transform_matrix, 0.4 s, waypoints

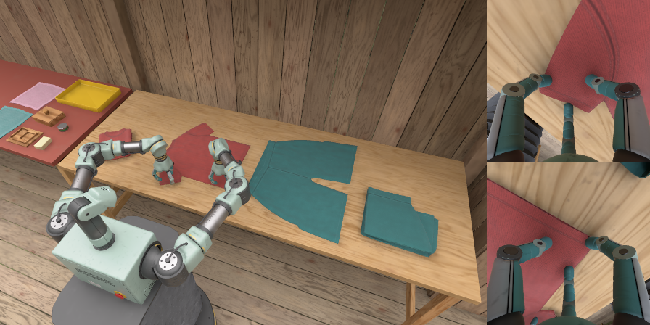R 614 -137 16, 0 -1 -100, -100 2 0, 59, tips 0 -38 146, 32 19 146, -32 19 146. L 541 143 16, -1 0 -100, 100 -1 -1, 59, tips 0 38 147, 32 -19 147, -32 -19 147. Base. Camera -259 -606 1226, 63 25 -74, 34 -94 -3
right matrix: -0.017 -1.000 -0.005 0.614 -1.000 0.017 -0.006 -0.137 0.006 0.005 -1.000 0.016; gripper: 0.059; thumb: 0.000 -0.038 0.146; index: 0.032 0.019 0.146; middle: -0.032 0.019 0.146
left matrix: 0.012 1.000 -0.008 0.541 1.000 -0.012 -0.002 0.143 -0.002 -0.008 -1.000 0.016; gripper: 0.059; thumb: 0.000 0.038 0.147; index: 0.032 -0.019 0.147; middle: -0.032 -0.019 0.147
base: 0.000 0.000 0.000

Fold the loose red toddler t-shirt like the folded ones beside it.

right matrix: -0.016 -1.000 -0.005 0.614 -1.000 0.016 -0.007 -0.137 0.007 0.005 -1.000 0.012; gripper: 0.061; thumb: 0.000 -0.039 0.147; index: 0.034 0.019 0.147; middle: -0.034 0.018 0.147
left matrix: 0.012 1.000 -0.009 0.541 1.000 -0.012 -0.002 0.144 -0.002 -0.009 -1.000 0.012; gripper: 0.061; index: 0.034 -0.018 0.146; middle: -0.033 -0.019 0.146
